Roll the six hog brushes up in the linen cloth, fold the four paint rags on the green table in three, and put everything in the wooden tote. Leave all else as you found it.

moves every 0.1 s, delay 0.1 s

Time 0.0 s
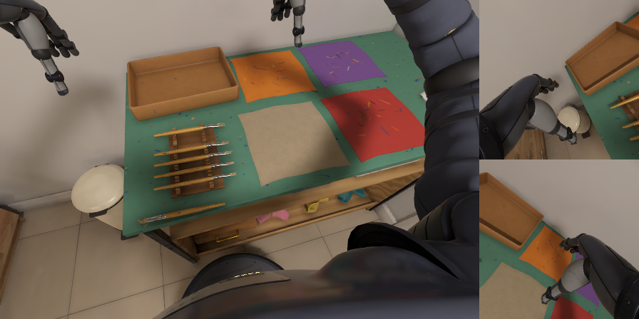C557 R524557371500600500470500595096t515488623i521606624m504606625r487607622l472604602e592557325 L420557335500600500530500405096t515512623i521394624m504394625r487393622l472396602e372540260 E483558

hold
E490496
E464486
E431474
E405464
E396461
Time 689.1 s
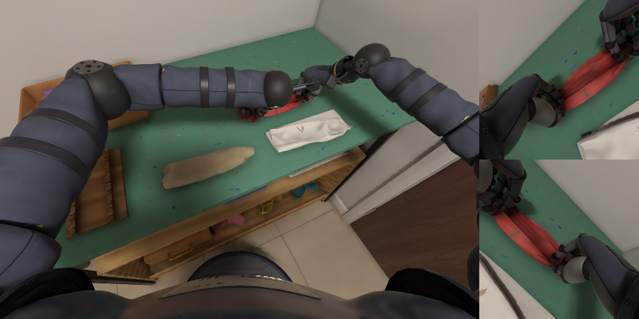C558 R550617380493600506440490580000t516544623i528552625m503551624r488547622l472549609e612575292 L512616363500600508528508404000t516459622i520444624m504444624r487446621l473445610e440560319 E500558

Li500515494
Lt502477489m500508497r500502500l500501500
L500501500t502476489i499516494
Lt502476488l500502500
Lt502476488i498517493m501509496r500501500
Lt502475488r500502500l500502500
Li497517493
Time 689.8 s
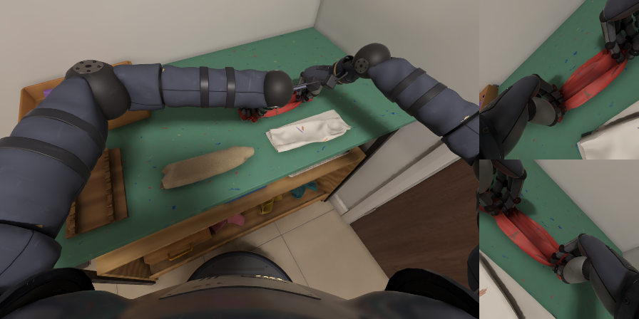C558 R550617380493600506440490580000t516544623i528552625m503551624r488547622l472549609e612575292 L512616363500600508528508404000t517458622i523444625m504444625r487449621l472447610e440559319 E500558

R500500500 L500500500
R499498501 L500498501m500510496
R498495502 L499496503i496518492l500501500
R497492503 L498493505501500500500e500492501
R497491504 L498492506t502475487r500501500
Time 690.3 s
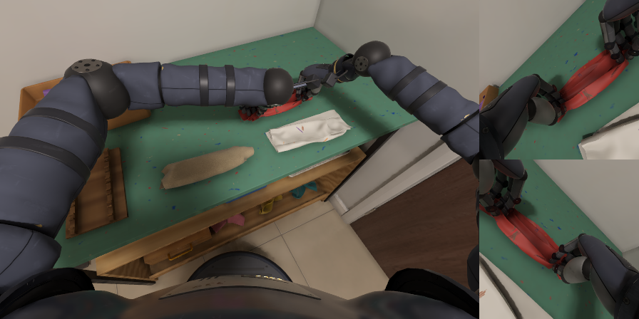C558 R549616381493600506440491580000t516545622i528552625m503551625r488547622l472549609e611574292 L512615364500600508528508404000t517457622i521444626m505446625r487451621l472449610e440559319 E500558

R496493506 L497494507501500501500i500519492
R496496508 L496497509
R496499508 L495499510
R496500508 L495501509t501474487m500509496
R497501507 L496501508i492516493l500501500
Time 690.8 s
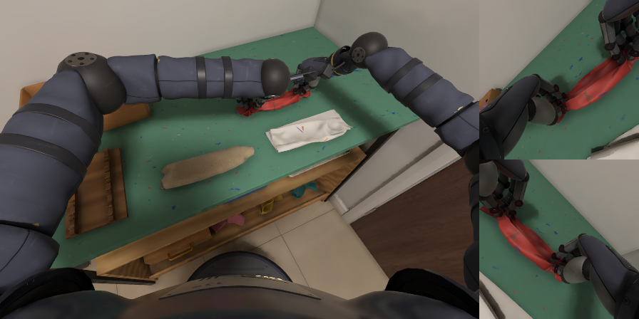C558 R547613384493600506440491579000t516545622i528552625m503551625r488547622l472549609e608574296 L510613369499600509528509404000t518457622i528447625m505447625r487452621l472449610e439556319 E500558

R497501506 L497501507m500509496
R498501505 L498501505r500501500
R498501504 L498501503i497519492
L499501502t504475487
Li499520491m501510496
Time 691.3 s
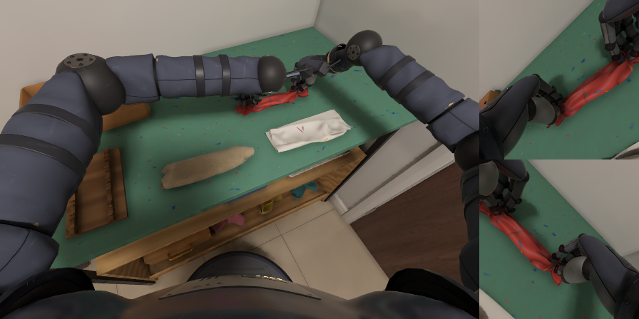C558 R546614387492600506440491580000t516545622i528552625m503551625r488547622l472549609e606574298 L508613371499600509528509404000t515455622i521444626m504447625r487452621l472450610e439557319 E500558

Ll500501500
Li501521491
hold
hold
Lm501510495
hold
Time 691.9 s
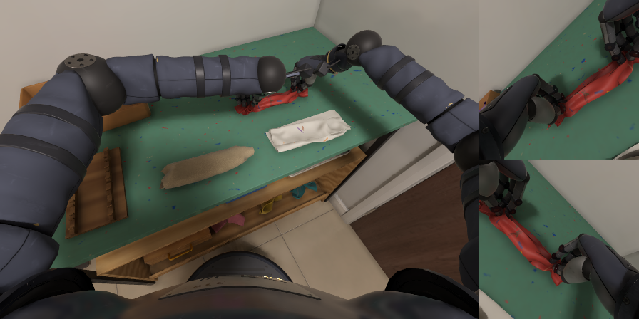C558 R546614387493600506440490580000t516545622i528552625m503551625r488547622l472549609e606574298 L508614372499600509528509404000t516455622i525446626m503447626r487453621l472451610e439557319 E500558

hold
R499496501 L500496499
R499491502 L500491499500501499500
R498487502 L500487500501502499500
R498485502501500501500 L500485500
R498484502 L500484500501501500500
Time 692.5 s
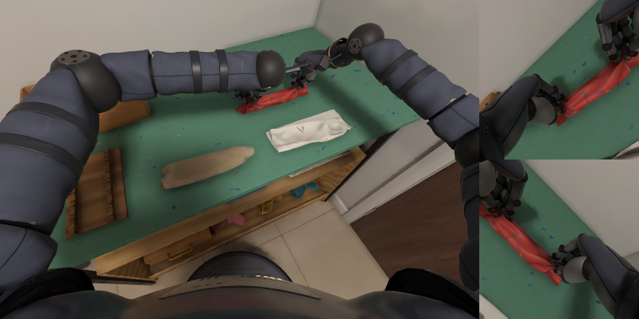C558 R545610388492599507440490579000t516545622i528552625m503551625r488547622l472549609e605573299 L509609372500599510526510404000t516455622i525446626m503447626r487453621l472451610e438556319 E500558

R499484502501500501500 L501484499501501500500
R498483502501500501500e501491502 L500483499502501501500e500488500
R499483502501500501500 L500483500502500501500e499488500
R500482502502500501500 L500483501502500501500e501491500
R500483501502500501500e501497500 L500483501502500501500e501490500
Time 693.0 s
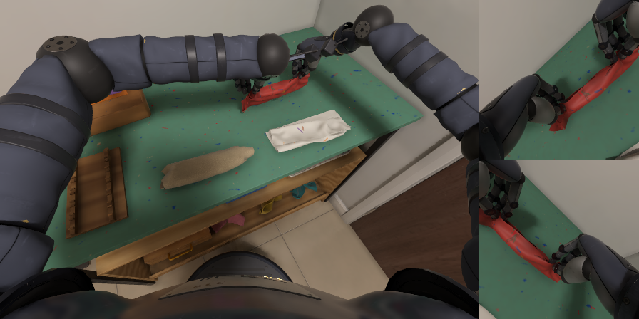C558 R544601389490599509440487579000t516545622i528552625m503551625r488547622l472549609e605569300 L508601372499599513525513404000t516455622i525446626m503447626r487453621l472451610e437551320 E500558

R499483501502501501500e502495500 L499483501502500501500
R499484501503500501500 L499484501502500501500
R499483501503500501500 L499483501503500501500
R499483500502500502500 L499483501503500502500
R500482500503500502500 L499483502503500502500
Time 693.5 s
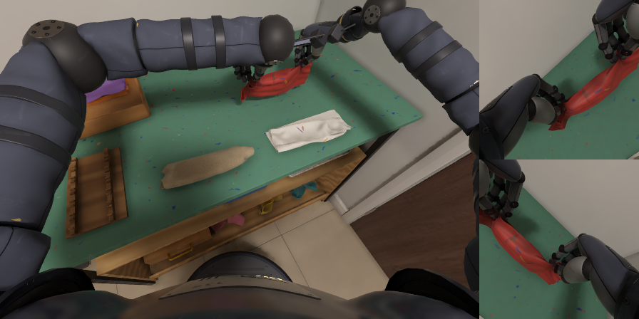C558 R544591390488598514441482579000t516545622i528552625m503551625r488547622l472549609e606566300 L508591372497598518525518405000t516455622i525446626m503447626r487453621l472451610e437545319 E500558

R500483501503500501500 L500484501502500501500
R499484501502500501500 L500483501502500501500
R499484501502500501500 L499483502503500501500
R499483502503500501500 L499484502503500501500
R499483502503500501500 L499483501502500501500e502489499
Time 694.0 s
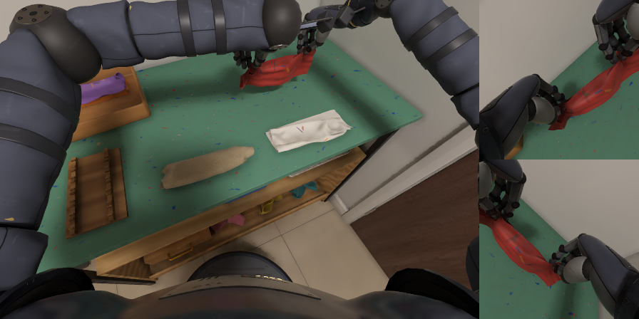C558 R543583391486597518441478578000t516545622i528552625m503551625r488547622l472549609e607564300 L508583374495597522524523406000t516455622i525446626m503447626r487453621l472451610e437541319 E500558

R499483501502500501500 L499482501502500501500e500486498
R499483501502500501500 L499483501502500501500
R499483502502500501500 L499484502503500501500
R499483502503500501500 L499484502503500501500
R499483502503500502500 L499483502502500501500
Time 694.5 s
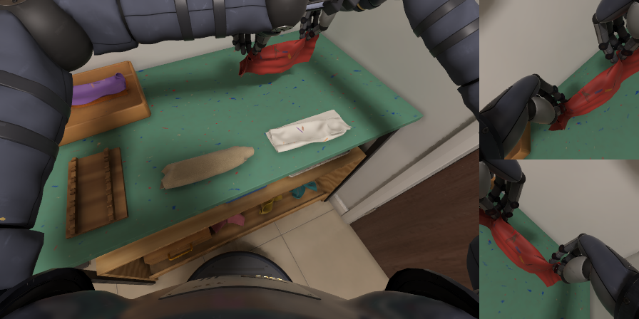C558 R543572392484596523442472577000t516545622i528552625m503551625r488547622l472549609e606561301 L507573375493596527524528407000t516455622i525446626m503447626r487453621l472451610e438535318 E500558

R499483502502500502500 L499483502502500501500
R499484502502500501500 L499484502503500502500
R499486501502500501500 L498485502
R499488501502500501500 L499487501502500501500
R499489501502500501500 L499489501t503475487
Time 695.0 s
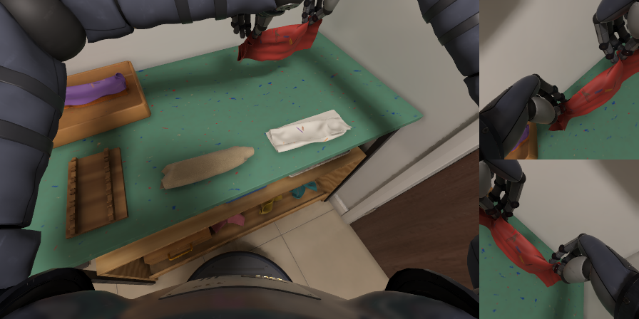C558 R542564393481595527443468575000t516545622i528552625m503551624r488547622l472549609e606558302 L506564376490595531523532408000t516455622i525446626m503447626r487453621l472451610e438531317 E500558

R499490501 L500491501501500501500
R499492501501500500500 L499493501
R500496501501500500500 L500496500501500500500
hold
L500500500
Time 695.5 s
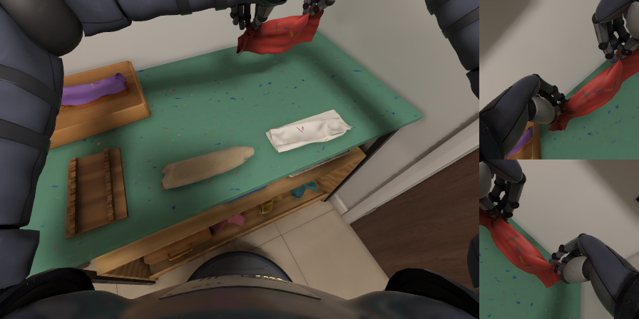C558 R542560394481594529443466574000t516545622i528552625m503551624r488547622l472549609e605557303 L506560377489594533523534409000t516455622i525446626m503447626r487453621l472451610e438529317 E500558

hold
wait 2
R498505502 L498505503
R497511506499500500500 L497511506
R496517509 L496516508499500499500e496505501
R495519509499500499500 L495519509498500499500
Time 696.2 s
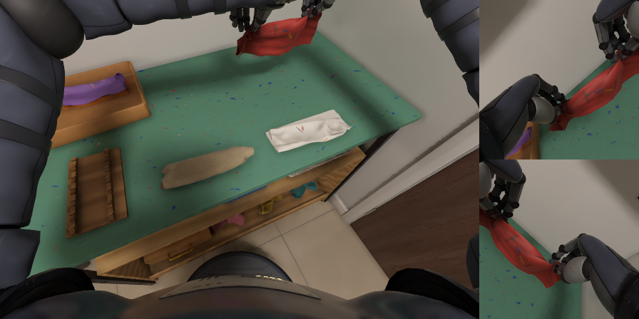C558 R542562395481594529443466575000t516545622i528552625m503551624r488547622l472549609e604558303 L506562378490594533522534409000t516455622i525446626m503447626r487453621l472451610e438531318 E500558

R495520509499500499500 L495520509
R495520509499500499500 L495521509499500499500
R495522509498500499500e493504504 L496521509498500499500
R496522508498500499500 L496522508498500499500
R497521507498500499500 L497522507498500499500
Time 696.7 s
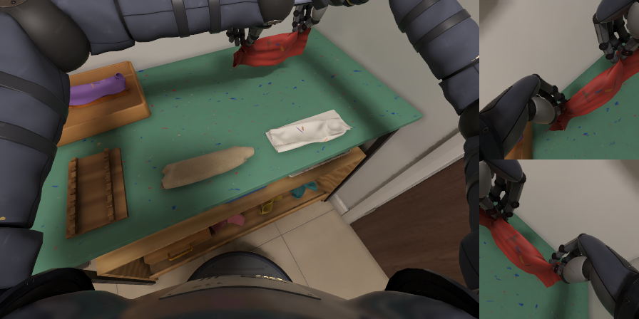C558 R539573400482595526442469575000t516545622i528552625m503551624r488547622l472549609e600561306 L503573382491595530523531408000t516455622i525446626m503447626r487453621l472451610e436536318 E500558

R497522507498500499500 L496522507498500499500
R496523507498501499500 L497522507498500499500
R496523506498501499500 L497523506498500499500e500509501
R497522505498500499500 L497523505498500499500
R498522505498500499500 L497522505498500499500
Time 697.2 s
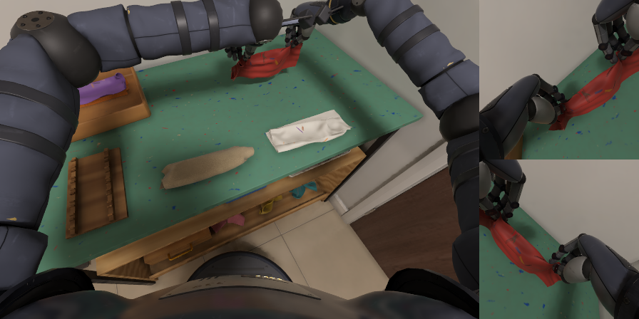C558 R537587404484596521442473577000t516545622i528552625m503551625r488547622l472549609e596565308 L501587387493596525524526406000t516455622i525446626m503447626r487453621l472451610e436543319 E500558

R498523504498500499500 L497523505497500498500
R499523503497500498500 L498523503497500498500
R501522498497500498500 L501521497497500499500
R503519492497500498500 L504519492497500499500
R507516487497500499500 L507517487497500498500
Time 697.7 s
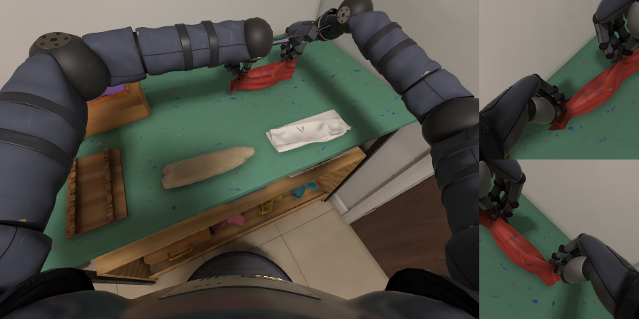C558 R537599405487598516441479578000t516545622i528552625m503551625r488547622l472549609e592569308 L501599388495598520524521405000t516455622i525446626m503447626r487453621l472451610e436550319 E500558

R508514483497500499500 L508514483498500498500e500505500
R508513482497500499500e516502490 L508513482497500499500
R508512482497500498500 L508512483497500499500
R508512483496500498500 L508513483496500498500
R508513484496500499500 L508513484496500498500
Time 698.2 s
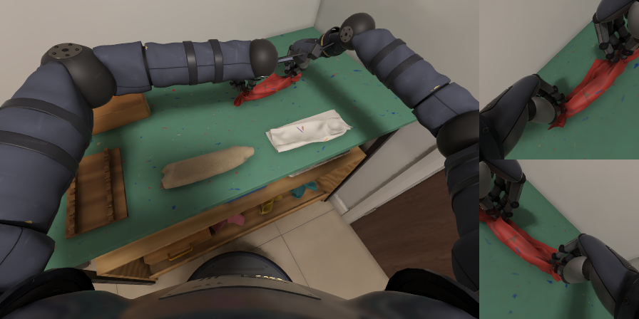C558 R541607396490599511441485579000t516545622i528552625m503551625r488547622l472549609e599571304 L505607379498599515525515404000t516455622i525446626m503447626r487453621l472451610e436554319 E500558

R507511486496500499500 L507511485496500498500
R506510487496500498500 L506509486496500499500
R504508489497500498500 L505507489497500499500
R504506492498500499500 L504506492498500499500
R502503495 L502504495
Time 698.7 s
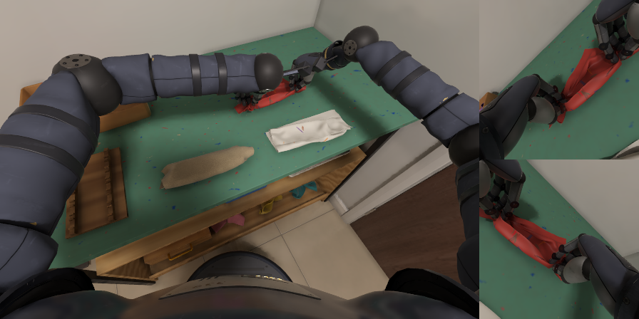C558 R545613389493600504441492580000t516545622i528552625m503551625r488547622l472549609e604573300 L509613371501600508525507404000t516455622i525446626m503447626r487453621l472451610e437557319 E500558

R501501498499500500500
hold
hold
R500499500t503525487i492486494 L500499500
R500498500t502515492i492492496m501499498r499506500l499505501 L500498500t502487493i496511495m501502497r499493501l499494501
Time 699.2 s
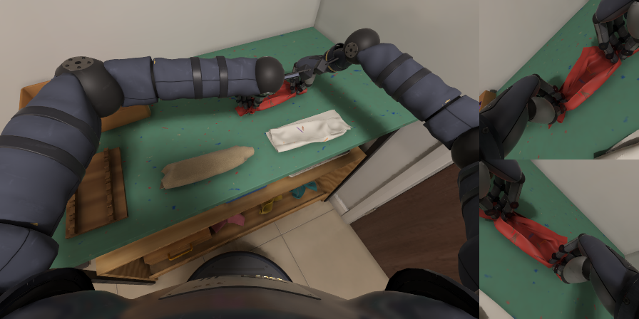C558 R545614387493600503441494580000t516545622i528552625m503551625r488547622l472549609e604573299 L509614370502600507525507403000t516455622i525446626m503447626r487453621l472451610e437558319 E500558

R500497500t500495499i493506499m501511500r499517502l498513501 L500498500t500509501i497494499m501489500r499483502l498482501
Rt500480502i496516501m501517501r500522500l499521501 L500498500t499525502i498483500m501484500r500474501l499474500
R500498500t500476503i499515500m501514501l500516500 L499498500t500529503i499484500m501480500r500482500l501481500
R500498500t500480503i499513501m500513501r501510499l501508499 L500498500i498483500m500486500r501491498l501490499
R500498500t500492500i499505499m500506500r500504499l502505499 L500498500t500509500i498492499r501494499l502494499
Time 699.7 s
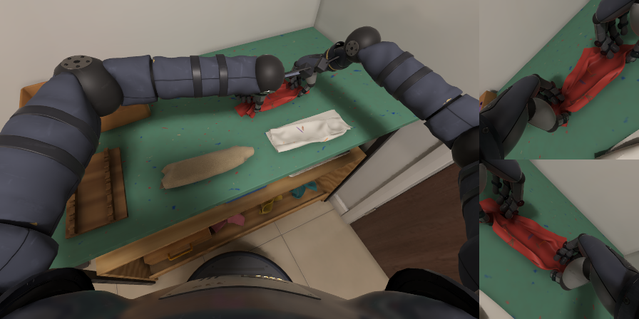C558 R545613387493600503441494580025t515527624i522568626m504566625r487568622l471569610e604573299 L509613370502600507525507403033t515478624i523430626m504429625r487429622l471427610e437558319 E500558

R500497500t500499500i499501500m500503500 L500498500t500501500
R500495500 L499495500i500499500
R500491500 L498491499r500499500
R500486501 L496485498500500499500e493490500
R499482503500502499500 L493479498502501498500e489487500
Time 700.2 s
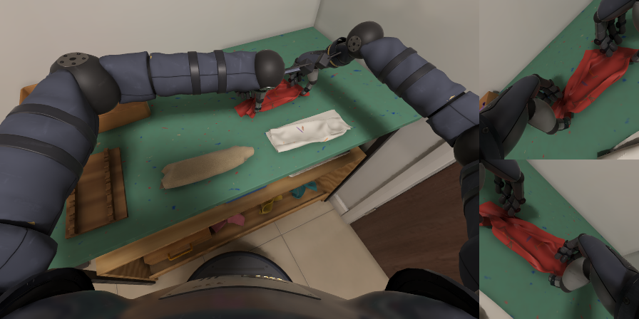C558 R545611387493600503441494580033t515523624i521570626m504571625r487571621l473573610e604572300 L509611370502600507525507403042t515482624i521424625m504425625r488424622l473422609e437557319 E500558

R493483508499507499500 L489476499505502496500e478490498
R488486514499511499500 L484478500508503494500e470494496
R484491517499513499500 L481480501509503491500e466495494
R483495518499514499500 L481481502508504489500
R483499517498514498500 L481482502506504489500
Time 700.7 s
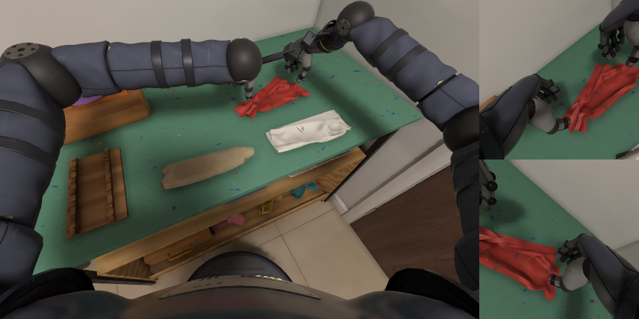C558 R540603394495600502455496589032t515523624i521570626m504571625r487571621l473573610e599568305 L502598370514597519522516404042t515482625i521424625m504425625r488424622l473422609e424552318 E500558

R484503516498514498500 L482485501505503489500
R486505514499512499500 L484489501504502490500
R488506511500510499500 L486491501503502491500
R490506509500508499500 L490494501502502493500
R492505507500506499500 L493496501502502495500
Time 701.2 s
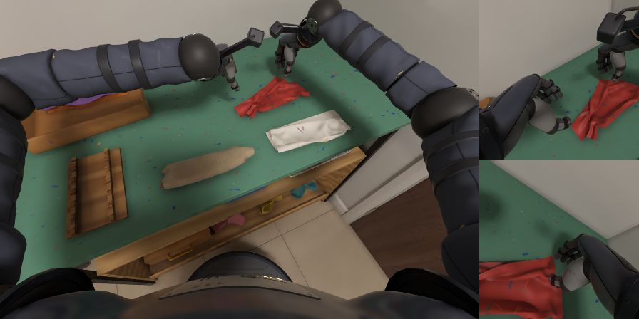C558 R532605401497600500477500597032t515523624i521570626m504571625r487571621l473573610e586566312 L494591371533591526521520404042t515482625i521424625m504425625r488424622l473422609e406554311 E500558

R496503504500504499500 L496498500501501497500
R499501501
hold
hold
R500505500
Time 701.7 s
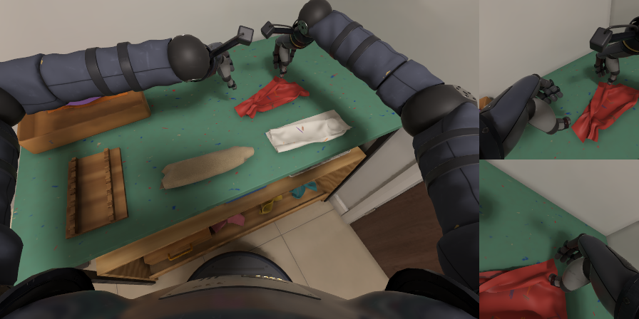C558 R531606403499600500482500598032t515523624i521570626m504571625r487571621l473573610e582566314 L492590371537589527520520404042t515482625i521424625m504425625r488424622l473422609e402555309 E500558

R500511501499500500500
R501514502498500500500
R501515502
R500515501499500500500
R500513500 L500499500
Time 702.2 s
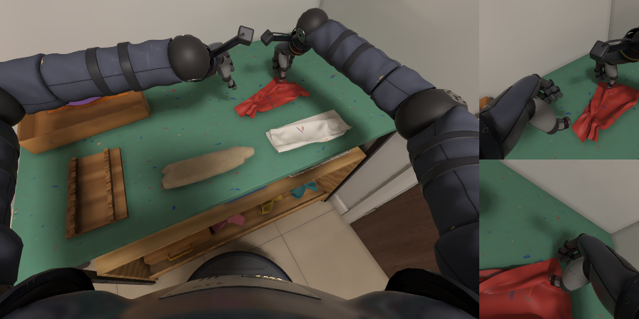C558 R531613404499600498482502598032t515523624i521570626m504571625r487571621l473573610e581568314 L492590371536589527520520404042t515482625i521424625m504425625r488424622l473422609e402555309 E500558

R500510500499500500500
R500508501
R500504501
R500502500
hold
Ri500501500
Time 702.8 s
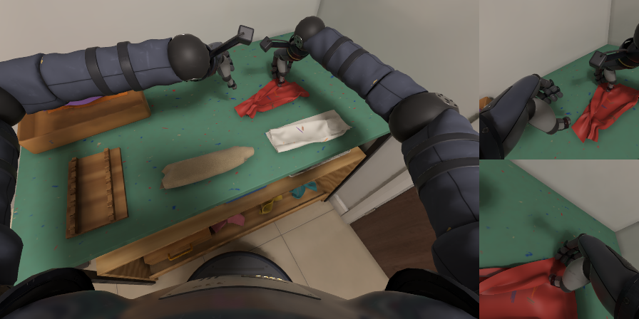C558 R531617404499600497482503598032t515523624i521569626m504570625r487571621l473573610e579570314 L492590371536589527520520404042t515482625i521424625m504425625r488424622l473422609e402555309 E500558

Rt500505500i500495500m500497500r500496500l500497500
Rm500496500l500496500
R500502501t500505500i500494500m500496500r500496500
R500502501t500505500i500494499m500496500r500495500l500495500
R500502501t500504500m500496500l500495500
R500502501t500501500i500497499m500501500r500494500l500494500
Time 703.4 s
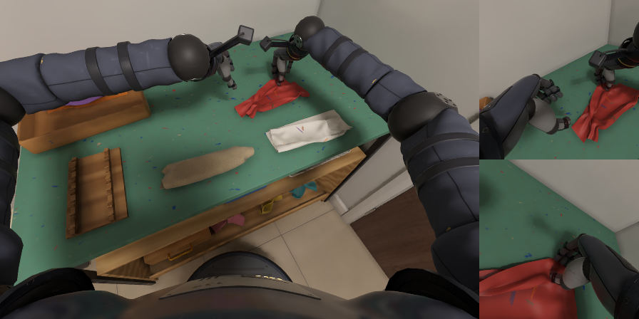C558 R531617405498600497482503598023t515528624i521566626m504566625r487566621l473568610e579570314 L492590371536589527520520404042t515482625i521424625m504425625r488424622l473422609e402555309 E500558

Rt501511497i500491498m500497499r500495500l500494500
Rt502522492i500485496m500494498r500495500 L500500500
R500501500t503526489i499484495m500493498
Rt502517493r500498500l500498500
Rt501505499i500495499m500498500r500498500l500498500
